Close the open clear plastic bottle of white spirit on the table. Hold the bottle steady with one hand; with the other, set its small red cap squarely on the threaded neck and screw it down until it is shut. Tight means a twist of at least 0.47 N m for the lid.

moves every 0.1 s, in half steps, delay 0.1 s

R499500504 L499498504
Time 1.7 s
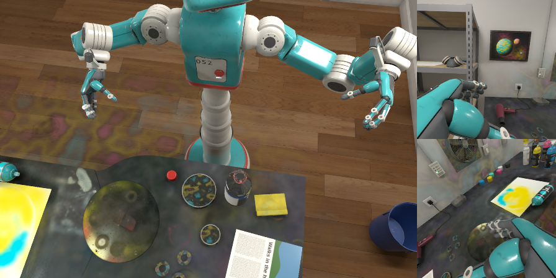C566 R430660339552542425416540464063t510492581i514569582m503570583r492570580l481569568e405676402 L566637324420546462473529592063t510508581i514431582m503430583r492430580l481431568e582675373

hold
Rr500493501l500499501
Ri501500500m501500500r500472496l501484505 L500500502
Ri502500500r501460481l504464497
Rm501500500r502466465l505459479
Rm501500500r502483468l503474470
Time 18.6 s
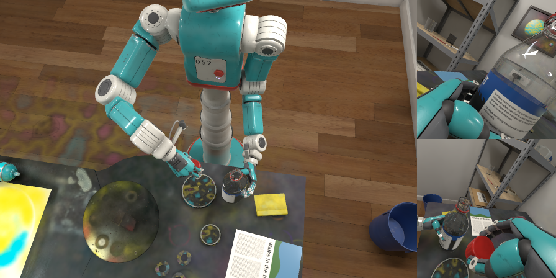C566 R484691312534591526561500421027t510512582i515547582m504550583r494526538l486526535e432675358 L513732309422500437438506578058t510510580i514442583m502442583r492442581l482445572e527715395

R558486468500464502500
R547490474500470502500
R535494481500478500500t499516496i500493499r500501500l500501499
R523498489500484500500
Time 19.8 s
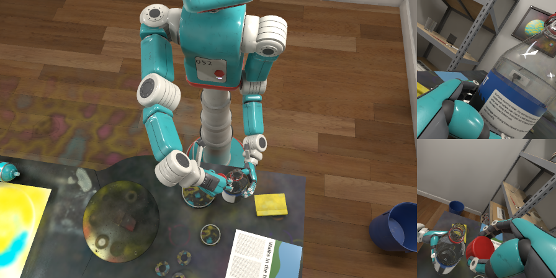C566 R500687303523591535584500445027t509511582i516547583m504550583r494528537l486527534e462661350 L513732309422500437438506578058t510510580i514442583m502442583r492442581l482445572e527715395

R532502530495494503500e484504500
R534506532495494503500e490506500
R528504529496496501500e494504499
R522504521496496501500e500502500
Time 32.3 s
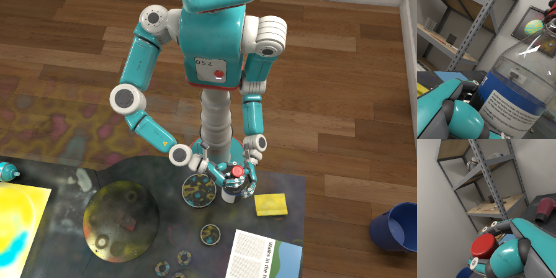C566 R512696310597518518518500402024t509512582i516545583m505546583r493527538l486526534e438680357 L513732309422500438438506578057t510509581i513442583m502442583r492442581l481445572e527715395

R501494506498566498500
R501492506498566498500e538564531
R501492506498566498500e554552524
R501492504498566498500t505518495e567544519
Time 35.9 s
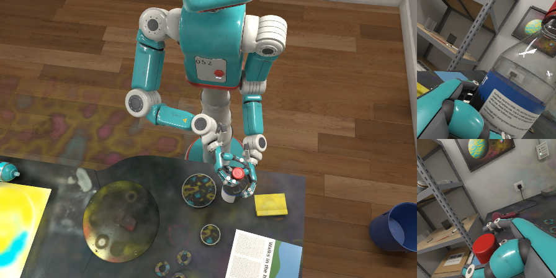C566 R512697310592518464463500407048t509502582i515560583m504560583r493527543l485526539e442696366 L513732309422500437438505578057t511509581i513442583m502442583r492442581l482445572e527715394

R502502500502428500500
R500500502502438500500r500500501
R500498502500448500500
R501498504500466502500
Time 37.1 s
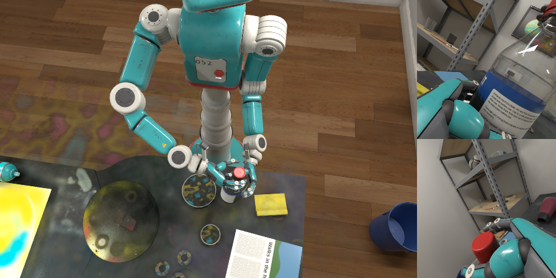C566 R512696310595518527527500404048t509502582i515560583m504560583r493527544l486526539e439677356 L513732309422500437438505578057t512509581i513442583m502442583r492443581l482445572e527715395

hold
hold
Rt500506500i500495500m500495500
Rr500501500
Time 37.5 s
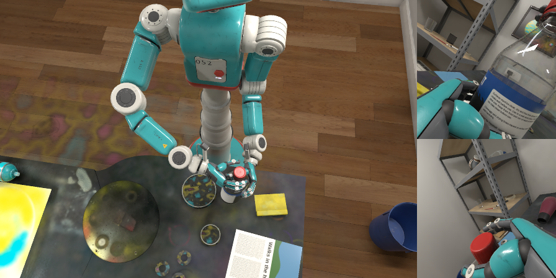C566 R512696310595518526527500404048t509502582i515560583m504560583r493526544l486526539e440677355 L513732309422500437438505578057t512509581i513442583m502442583r492443581l481446572e527715395

Rt500506500i501495500m500495500
Rt500505500i501495500m500495500
Rt500505500i500495500m500495500
Rt500504500i500495500m500494500
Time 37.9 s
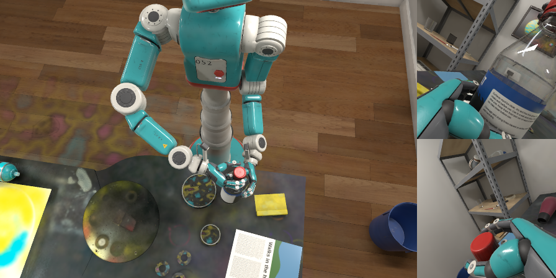C566 R512696310595518527527500404035t510508582i516554583m504554583r493527543l486526539e440677355 L513732309422500437438505578057t512509581i513442583m502442583r492443581l481446572e527715395

Rt500504500i500495500m500494499
Rt500504500i500495500m500499499
Rt501505500i499498500m500496499
Rt502522493i499490497m500488496r500500499l501500499
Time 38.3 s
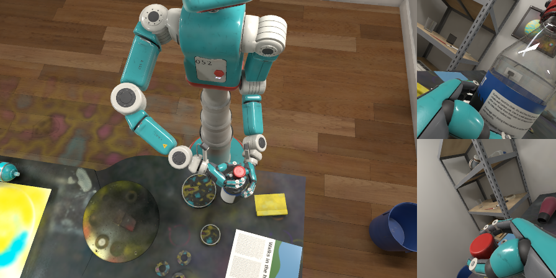C566 R512696310595518527527500404029t509511582i516549583m504550583r493527543l486526539e440677355 L513732309422500437438506578057t511509581i513442583m503442583r492442581l481445572e527715395

Rt505535483i498482494m499481492r500500498l501500498
Rt506539477i498479492m499479490
R501498504500506498500t506539477i497479492m499478490r500500498l500500498
R501498504500518498500i497479492r500500498
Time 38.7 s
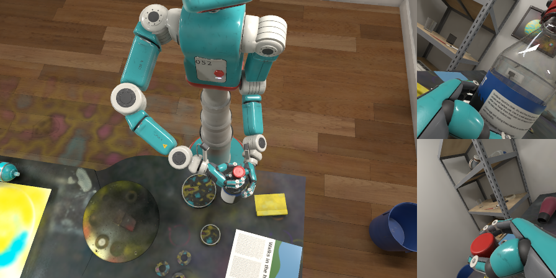C566 R512697310595518527527500404024t510514582i516547582m503548582r493528541l486526538e440677355 L513732309422500437438506578057t511509581i513442583m503442583r492442581l481445572e527715395

R499496504500532500500r500500499l500500498
R499496506500544500500t505538476r500501499
R501496506498550498500
R501494506498552498500e517566533
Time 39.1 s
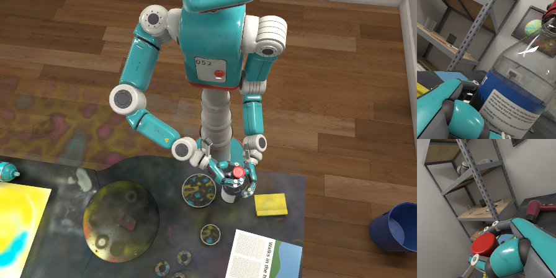C566 R513697310598518506506500400022t510514582i515546582m503547582r493529539l486526536e437684359 L513732309422500438438506578057t511509581i513442583m503442583r492442581l482445572e527715395

R499494506500554498500l500501499
R499494504500556498500
R499494504498554498500
R501492504498554498500e559536521
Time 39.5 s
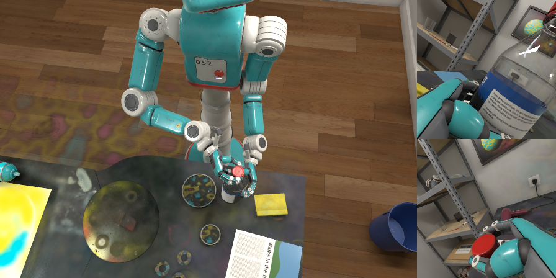C566 R512697309593518468468500405022t509513582i515545582m503546583r493530539l486527535e442698367 L513732309422500438438506578057t511509580i513443583m503442583r492442581l482445572e527715395

R501492504499556496500i498483493m500481490l500501499e564526514
R501494504499556496500
R501494504498552498500
R501492504498546498500e556498498
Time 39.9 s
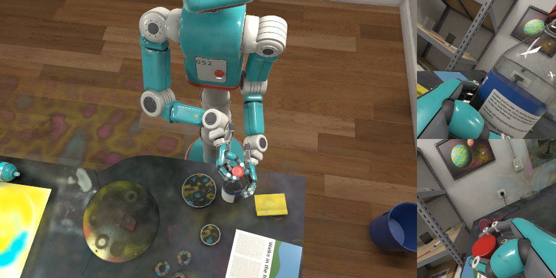C566 R512697309574518435434500425021t508513581i514544582m504545584r493531540l486528534e455704371 L513732309421500439439506579057t510509580i514442583m503442583r492443581l482445572e528715395

R501492504498536498500e540488488
R501492504498520498500e523490491
hold
hold
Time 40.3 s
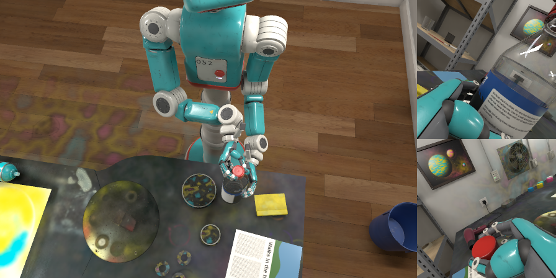C566 R512697309558518420419500441021t507512581i514543582m504543584r493531540l486528534e462704371 L513732309421500439439506579057t510509580i514442583m503442583r492443581l482445572e528715394

Rt505528490i500490496m500490494r500499500
Rt501505499i500498499m500498499r500500501
Rt500498500i500502500m500502500r500500501
Rt501497500i499504500m500504500r500500499
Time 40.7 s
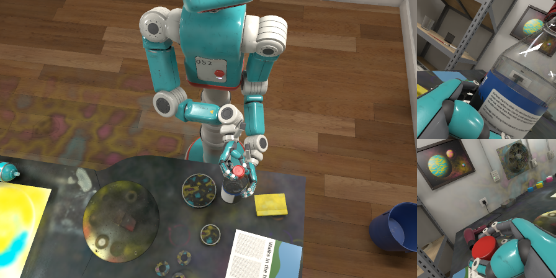C566 R512697309558518420419500441023t507511581i515544582m504544584r493531541l486528534e462704371 L513732309421500439439506579057t511509580i514442583m503442583r492443581l482445572e528715394

Rt502495500i499507500m500509499r500499500l500500501
Rt503485500i500520500m500521498r500497502l500500502
Rt503489500i501515500m500517498r500497501l500499502
Rt502494500m500509499r500497502l501498504
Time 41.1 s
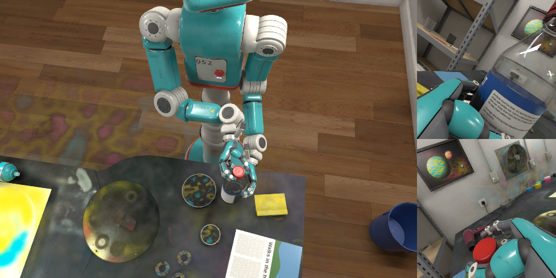C566 R511696309556518419418500443040t508504582i514553583m504555584r493530541l486528535e463704371 L513732309422500438438506578057t511509581i514442583m503442583r492443581l481445572e527715394

Ri501502500l501498503
Rt500501500l500500502
R499496504i501500500m500499500l500500501
R494490507r501499501l500500501e494496492
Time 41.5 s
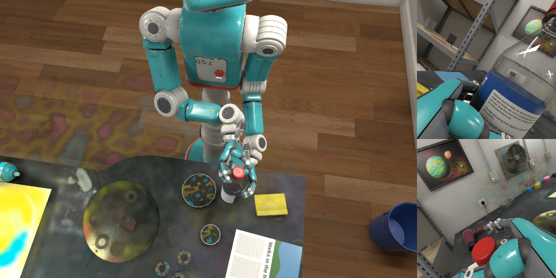C566 R511697309556518419418500443056t510498582i515563583m504564583r493527543l486526538e463704371 L513732309422500437437505578057t511509581i513442583m503442583r492443581l481445572e527715394

R487480511e483492486
R473472519e470492487
R460466524503500503500e464494494
R449468525514502509500e462494496
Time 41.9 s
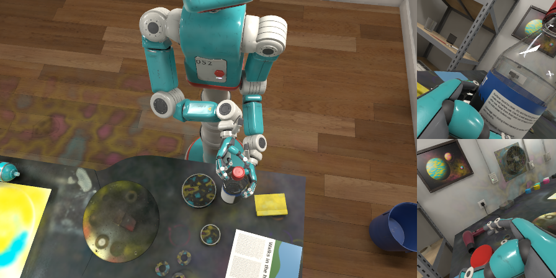C566 R509693311556518419418500443055t509498582i516563583m504563582r494526544l486526539e459703369 L513732309422500437438505578057t511509581i513442583m503442583r492443581l481445572e527715395

R443472526523502515500
R441476526527500518500
R441480526527500518500
R441484526527500518500e465484492
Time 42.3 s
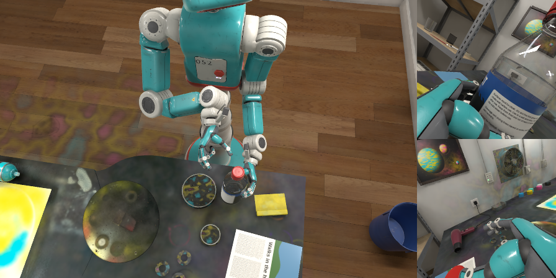C566 R497687316553534423418500443055t509498582i516563583m504563582r494526544l486526539e452701368 L513732309422500437438505578057t511509581i513442583m503442583r492443581l481445572e527715394

R443486524525500518500e469484491
R452488520521500515500e480492498
R466492515514500511500
R484496509507500506500
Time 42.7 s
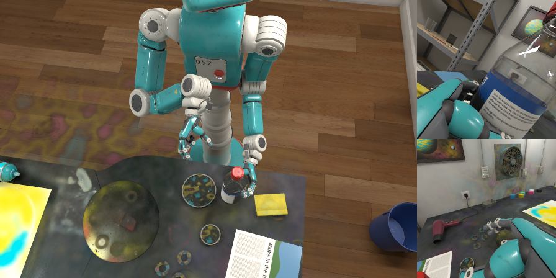C566 R485684321548554431418500443055t509498582i516563583m504563582r494526544l486526539e446699367 L513732309422500437438506578057t511509581i513442583m503442583r492443581l481445572e527715394

hold
hold
hold
hold
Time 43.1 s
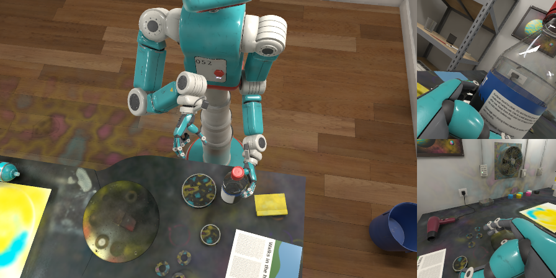C566 R483684321547558433418500443055t509498582i516563583m504563582r494526544l486526539e445699367 L513732309422500437438506578057t511509581i513442583m503442583r492443581l481445572e527715394

hold
R500498500
hold
hold
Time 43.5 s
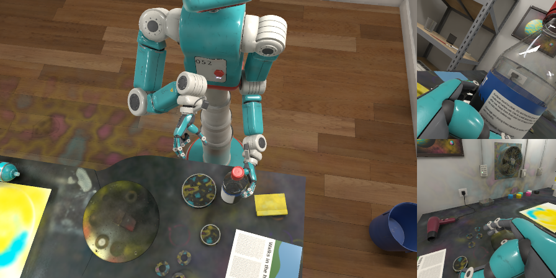C566 R483684321547558433418500443055t509498582i516563583m504563582r494526544l486526539e445698367 L513732309422500437438506578057t511509581i513442583m503442583r492443581l481445572e527715394

hold
Lt499477502i500514499m500509499r500504500l501501500
Lt500496501i500502500m500502500r500501500l500501500
Lt500502500i500498500m500498500r500498500l500499500
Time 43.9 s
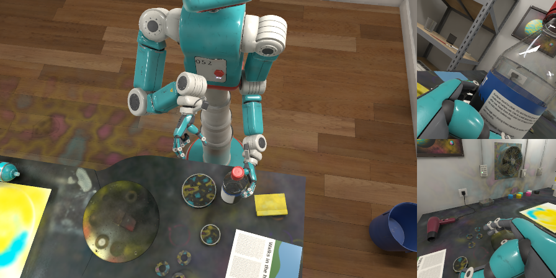C566 R483684321547557433418500443055t509498582i516563583m504563582r494526544l486526539e445698367 L513732309422500437438506578057t511509580i513442583m503442583r492443581l481445572e527715394

Lt500504499i500497500m500497500r500496500l500496500
Lt500504498i500493500m500489500r500489500l500492498
Lt500509493i500479491m500478492r500477492l499479488
Lt500514487i500478489m500475487r500477489l498476482
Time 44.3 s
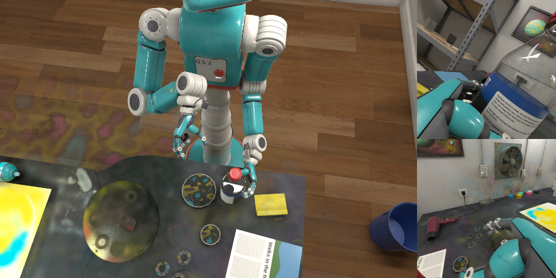C566 R483684321547557433418500443055t509498582i516563583m504563582r494526544l486526539e445698367 L513732309422500437437506578063t511514579i513437583m502437584r491437581l481441572e527715394

Lt499510491i500485490
Lt499504495i501491492r500492494
Lt499501499i501494494r500496496
hold
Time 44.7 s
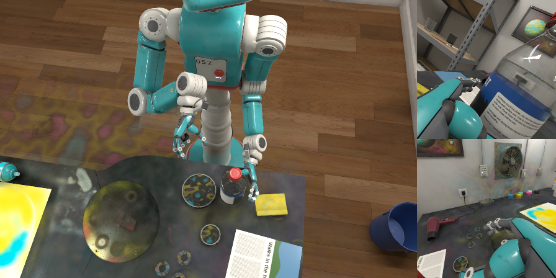C566 R483684321547558433418500443055t509498582i516563583m504563582r494526544l486526539e445698367 L513732309422500437438505578063t510525570i513416574m502413572r491414571l479418555e527715394

hold
L503498505i500499499
L508498508l500500501
L517498516e520502511
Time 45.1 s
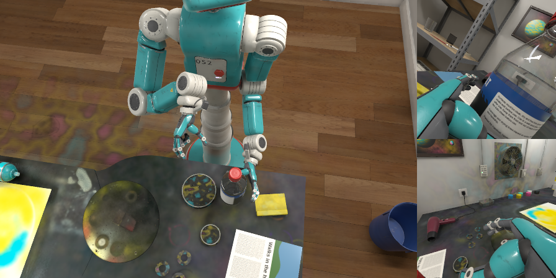C566 R483684321547557433418500443055t509498582i516563583m504563582r494526544l486526539e445698367 L513732310422500437438505578063t510525570i514413570m502412571r491412568l479417554e527715395

L529496525l501500500e532502522
L543490536l500500499e540498532
L553482545e546494543
L555476547l500499499e545490545
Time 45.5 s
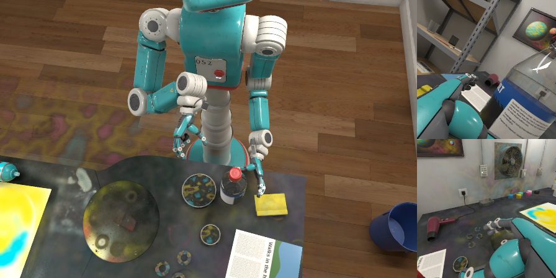C566 R483684321547557433418500443055t509498582i516563583m504563582r494526544l486526539e445698367 L519731314422500437438505578063t510525570i514412570m502412571r491412568l480417555e533715400

L545474539e539488537
L531476527
L513486513
L503496505
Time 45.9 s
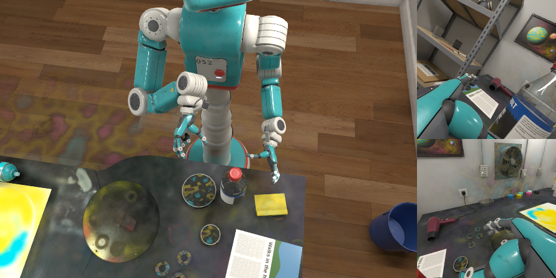C566 R483684321547557433418500443055t509498582i516563583m504563582r494526544l486526539e445698367 L529726322422500437438505578063t510525570i514412570m502412571r491412568l480417554e541713408

hold
hold
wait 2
L497498503
L495498503
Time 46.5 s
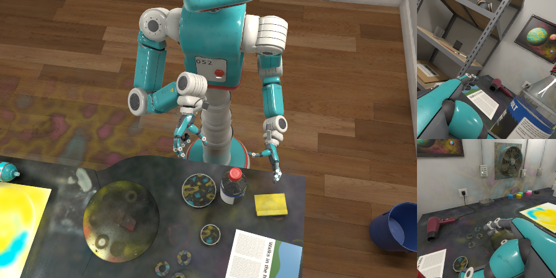C566 R483684321547558433418500443055t509498582i516563583m504563582r494526544l486526539e445698367 L530725323422500437437505578063t510525570i514412570m502412571r491412568l479417554e542713409

hold
hold
hold
hold
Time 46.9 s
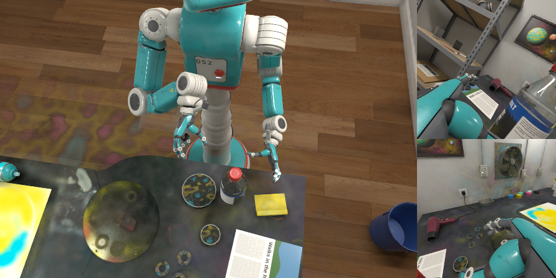C566 R483684321547558433418500443055t509498582i516563583m504563582r494526544l486526539e445698367 L529725323422500437437505578063t510525570i514412570m502412571r491412568l479417554e541713409

hold
hold
hold
hold
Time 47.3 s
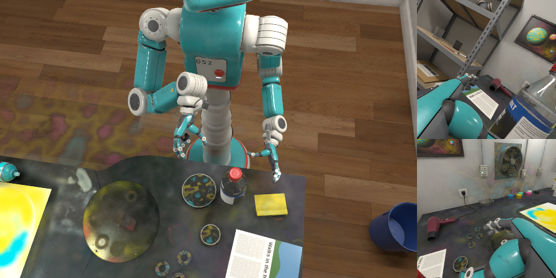C566 R483684321547558433418500443055t509498582i516563583m504563582r494526544l486526539e445698367 L529725323422500437437505578063t510525570i514412570m502412571r491412568l479417554e541713409

hold
hold
hold
hold
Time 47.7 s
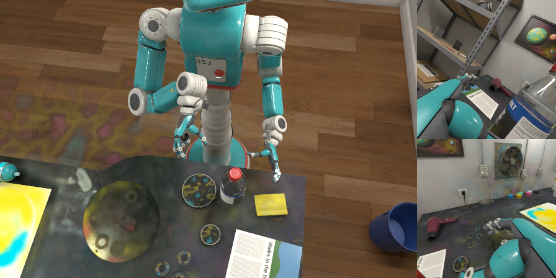C566 R483684321547558433418500443055t509498582i516563583m504563582r494526544l486526539e445698367 L529725323422500437438505578063t510525570i514412570m502412571r491412568l479417554e541713409

done
